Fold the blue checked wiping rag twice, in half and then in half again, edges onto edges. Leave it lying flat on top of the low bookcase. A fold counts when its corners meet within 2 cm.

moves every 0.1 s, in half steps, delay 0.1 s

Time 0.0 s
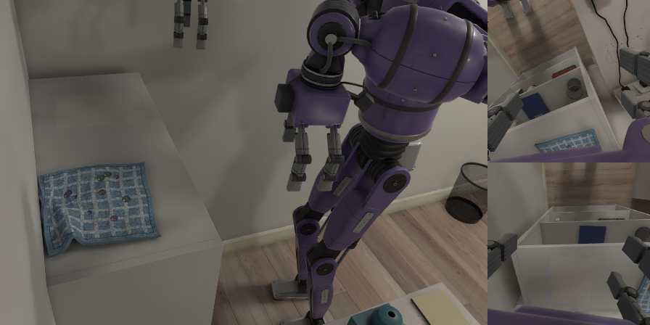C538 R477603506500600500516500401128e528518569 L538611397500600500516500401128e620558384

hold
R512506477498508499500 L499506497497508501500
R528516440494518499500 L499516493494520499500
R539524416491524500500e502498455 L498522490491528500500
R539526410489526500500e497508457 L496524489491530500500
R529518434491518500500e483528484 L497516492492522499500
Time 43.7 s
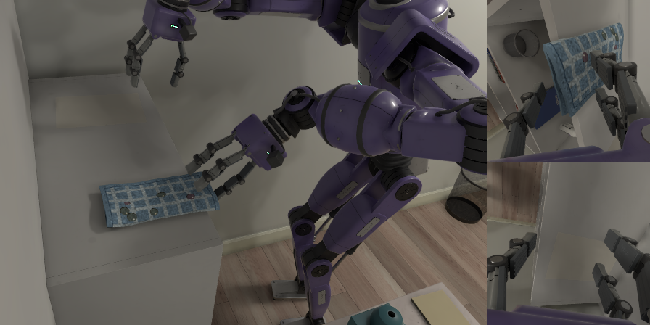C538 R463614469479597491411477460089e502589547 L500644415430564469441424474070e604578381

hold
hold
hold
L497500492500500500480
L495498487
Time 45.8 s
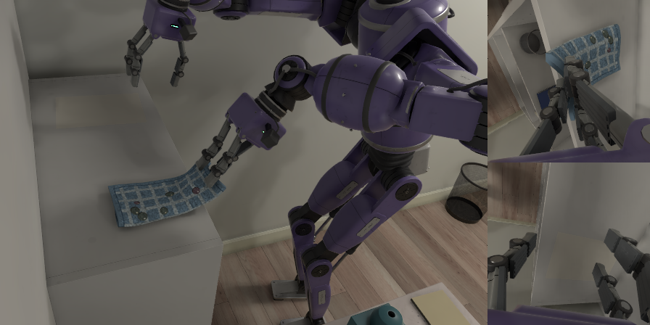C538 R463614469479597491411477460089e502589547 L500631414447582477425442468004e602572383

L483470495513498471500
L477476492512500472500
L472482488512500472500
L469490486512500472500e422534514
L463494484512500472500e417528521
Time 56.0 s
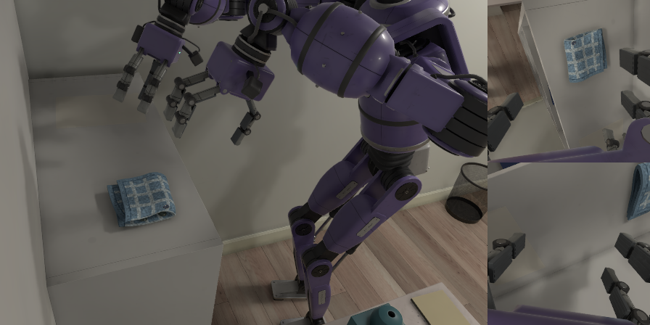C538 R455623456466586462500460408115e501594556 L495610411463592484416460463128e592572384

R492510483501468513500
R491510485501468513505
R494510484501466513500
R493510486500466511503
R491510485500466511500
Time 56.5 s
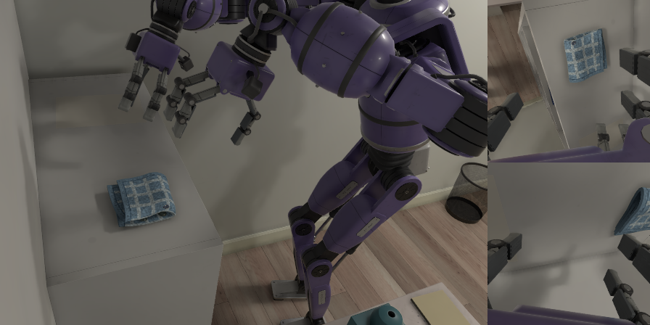C538 R453626451470582452538464415121e501597556 L495610411463592484416460463128e592572384

R492510483501468513500
R494510484501468513503
R494510484501466513505
R492512483501466513500
R493510486502470512500
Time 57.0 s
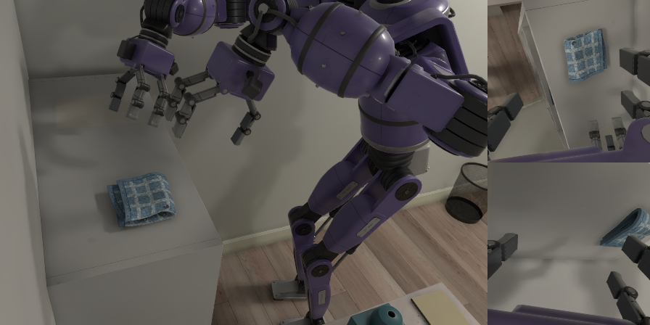C538 R451629446478580444568471432128e502600554 L495610411463592484416460463128e592572384

R497506492501482507500
hold
hold
hold
hold
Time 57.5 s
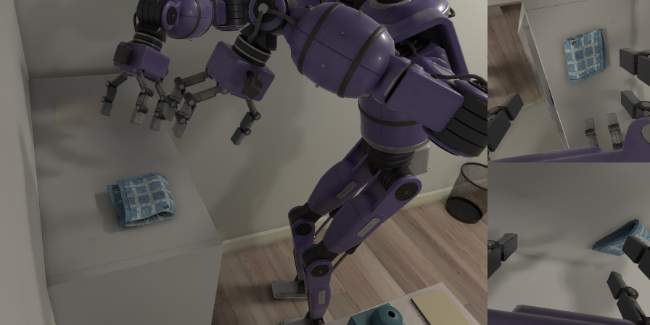C538 R450630445480579442576475440128e502600553 L495610411463591484416460463128e592572384

hold
L471512496503500493500
L441526494507500483500
L430538496509500480500e403544521
R496502500 L433542495507500479500e412534527
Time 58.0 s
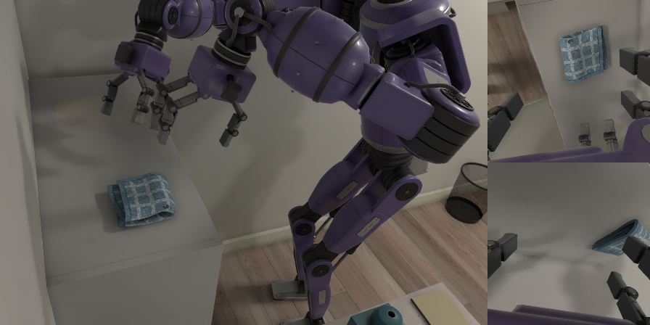C538 R450631445480579442576475440128e502600553 L485615410473596489413470462128e578579386

L443544497507500479500
R502496501 L449548497509500480500
L454554495508500482500
L457558494507500483500
L465556496504500486500
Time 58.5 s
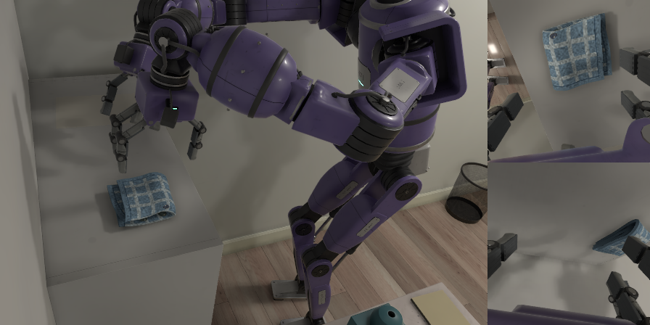C538 R450630445480579442576475440128e502600553 L472628409491599496409490460128e560586394

L473552497502500490500
L482546496503500493500
L486542496502500494500
L492526499
hold
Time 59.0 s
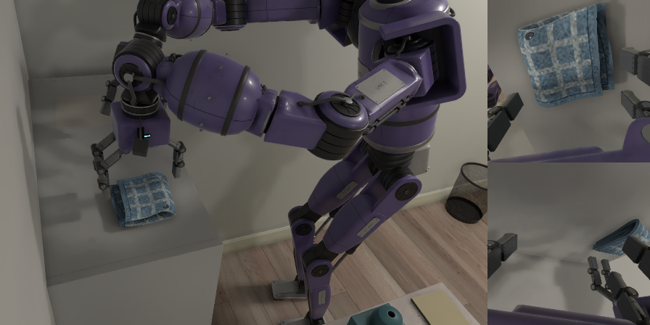C538 R450630445480579442576475440128e502600553 L466641408500600500408500460128e549593402

L500500500500500500500
hold
hold
hold
hold
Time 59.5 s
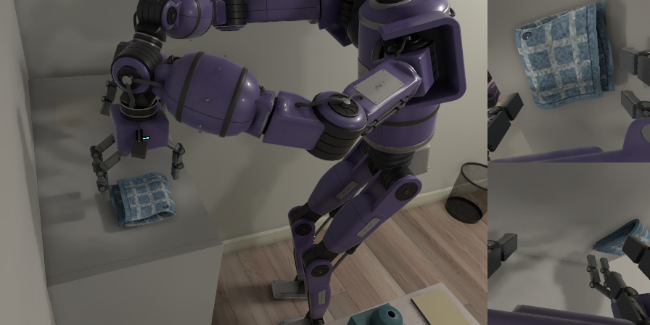C538 R450630445480579442576475440128e502600553 L466641408500600500408500460128e549593402

hold
L499500497
hold
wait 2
L499506502
L500514500
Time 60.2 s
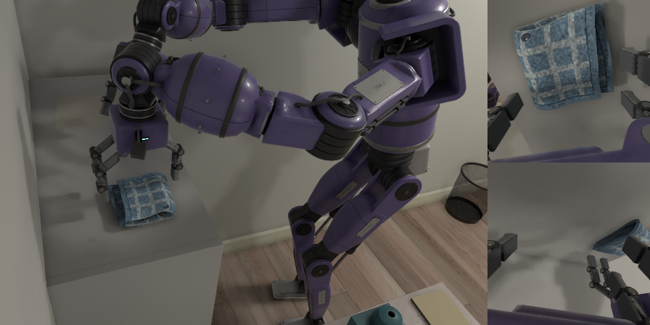C538 R450630445480579442576475440128e502600553 L466641408500600500408500460128e549593402

L500520500
L500520500
L500518500
L500516500
hold
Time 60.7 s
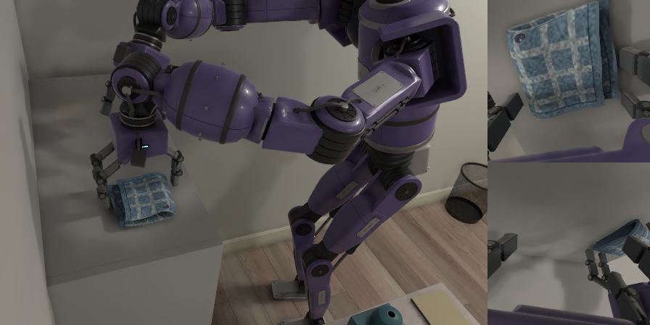C538 R450630445480579442576475440128e502600553 L466646408500600500408500460128e549595402

hold
L498500499500500500491
hold
L500500500
hold
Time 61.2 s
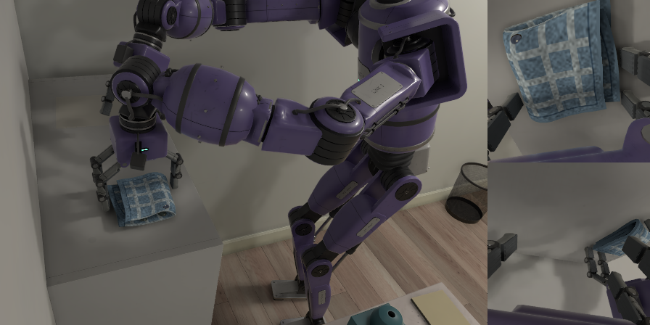C538 R450630445480579442576475440128e502600553 L466647408500600500408500460123e549595402

hold
L500500500500500500494
hold
hold
hold
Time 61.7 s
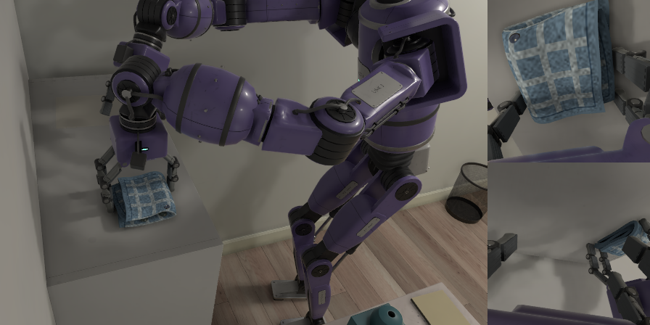C538 R450630445480579442576475440128e502600553 L466647408500600500408500460113e549595402

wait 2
L500500500500500500497
L500498500
L500496500
L500496500
L500496500
L500496500
L500496500
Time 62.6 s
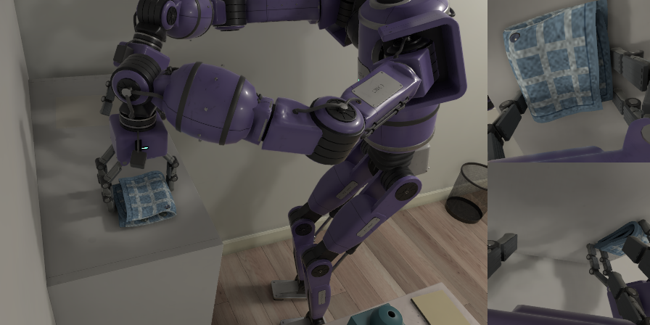C538 R450630445480579442576475440128e502600553 L466646408500600500408500460110e549595402

hold
hold
hold
L500500500500500500507
hold
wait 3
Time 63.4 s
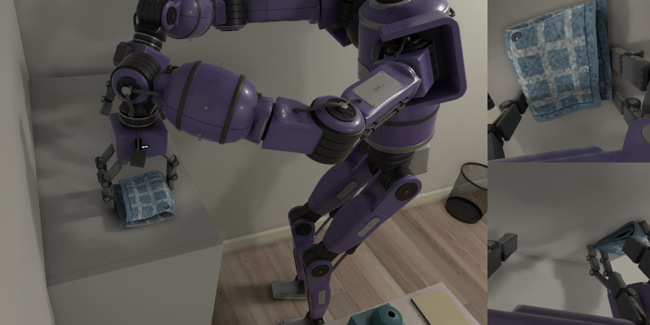C538 R450630445480579442576475440128e502600553 L466646408500600500408500460114e549595402

hold
L500500500500500500511
hold
hold
hold
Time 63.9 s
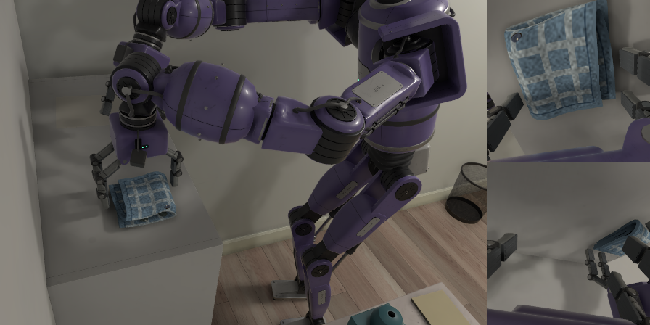C538 R450630445480579442576475440128e502600553 L466646408500600500408500460128e549595402

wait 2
L502482501
L504464502
L509458504
L521464507e515480487
L536474512e530482476
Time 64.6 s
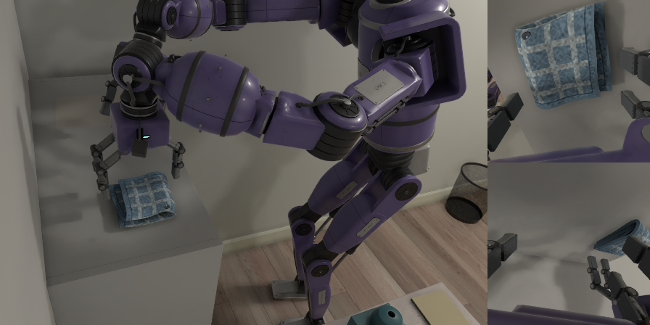C538 R450630445480579442576475440128e502600553 L467639408500600500408500460128e551591400

L550484515
L557492518
L561498520
L559502519
L556506518
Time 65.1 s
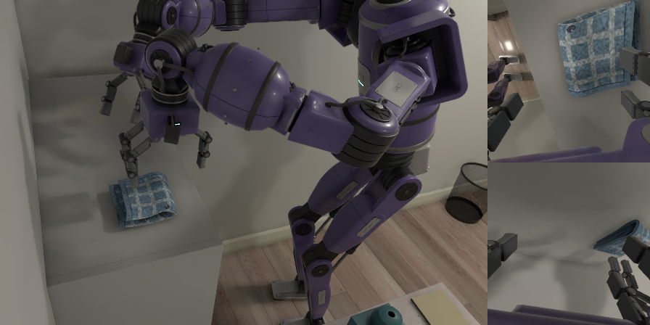C538 R450630445481579442576475440128e502600553 L480635413499600499408499460128e561589393

L549512517
L542518514
L525522509
L509524504
L500522500
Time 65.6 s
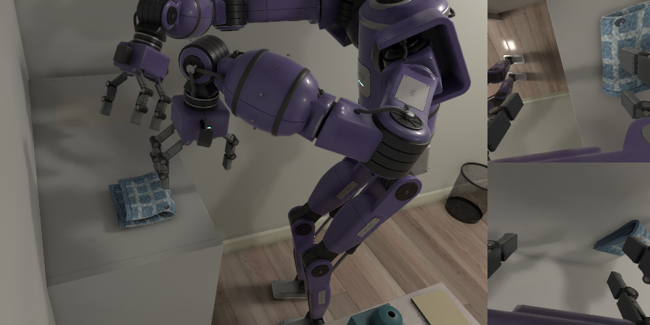C538 R450630445480579442576475440128e502600553 L492639417499600500408499460128e571589388

L496518498
L494516498
L496514498
L498508499
hold
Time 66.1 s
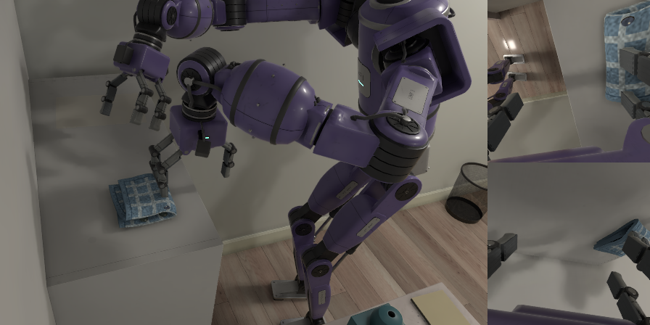C538 R450630445480579442576475440128e502600553 L492644416500600500408500460128e571591388

L500502500
L500498500
L500482500
L501462498
L503446499498498506500
L506438501494500513500
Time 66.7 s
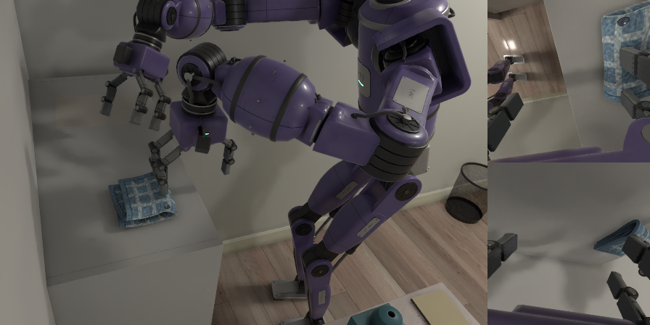C538 R450630445480579442576475440128e502600553 L492638416499600500408499460128e571588388

L515432500492500518500e536458487
L525430498491500520500e550450485
L536432498491500520500
L538438497492500518500
L525462498495500511500
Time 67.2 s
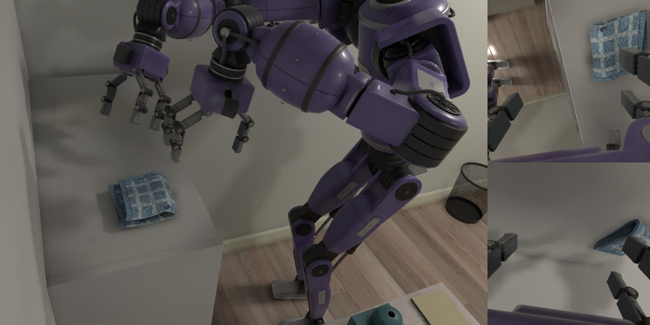C538 R450630445481579442576475440128e502600553 L498620416481598491410479461128e585576384

hold
hold
hold
hold
L502498501
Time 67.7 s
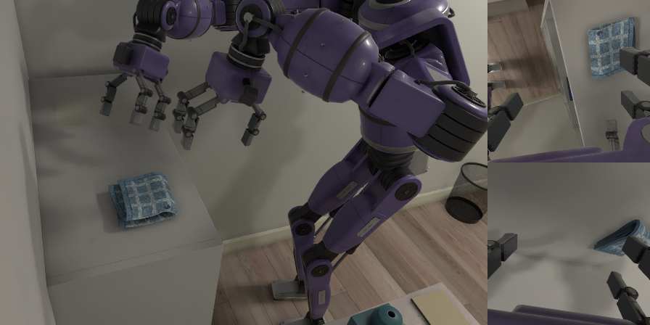C538 R450631445481579442576475440128e502600553 L500617416478597490411476461128e587575384

L502498501
L500498500
hold
hold
hold
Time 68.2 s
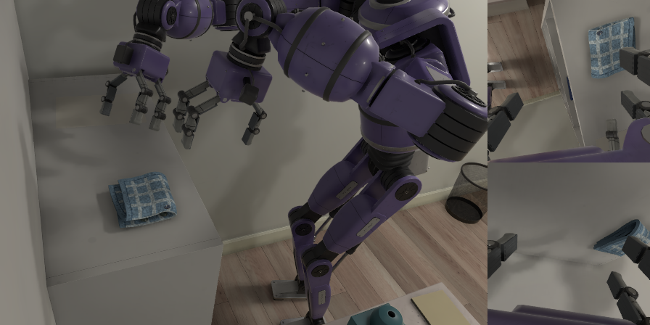C538 R450630445480579442576475440128e502600553 L500616416478597490411476461128e587575384

R500462500e496474498
R498422499e496450494
R498404499e498442488
R501418498e501452487
R501452498
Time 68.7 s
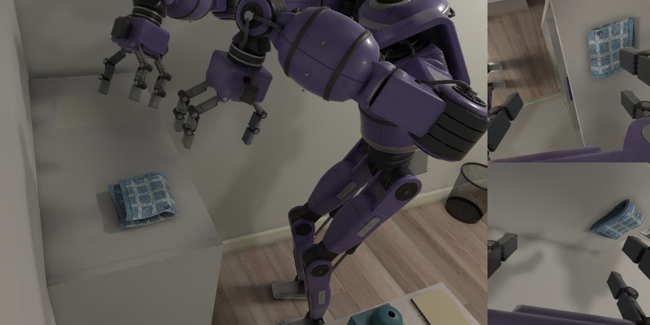C538 R450614445480579442576475440128e501592552 L500616416478597490411476461128e587575384

R500486500
hold
hold
R500498500
hold
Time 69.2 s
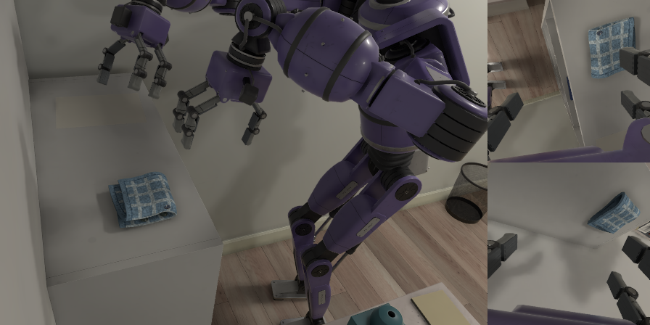C538 R450610445480579442576475440128e501588550 L500616416478597490411476461128e587575384

hold
hold
hold
hold
hold
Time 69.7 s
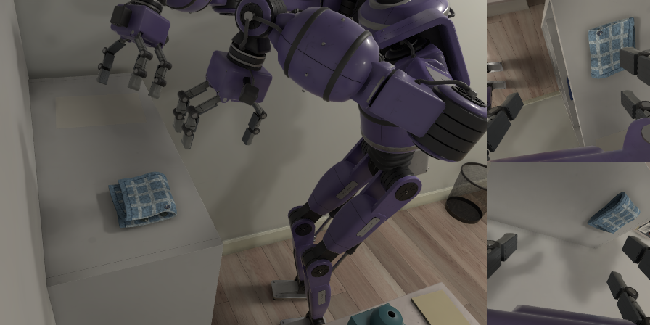C538 R450610445480579442576475440128e501588550 L500616416478597490411476461128e587575384

hold
hold
hold
hold
hold
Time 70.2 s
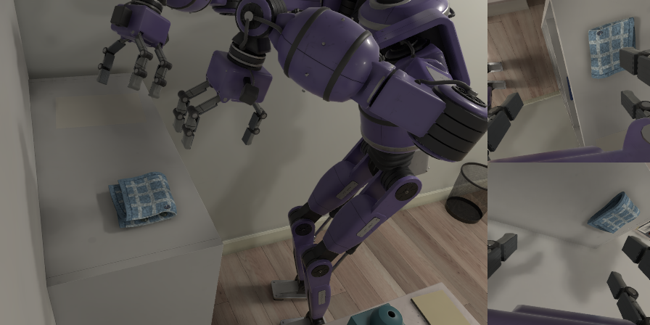C538 R450610445480579442576475440128e501588550 L500616416478597490411476461128e587575384

done
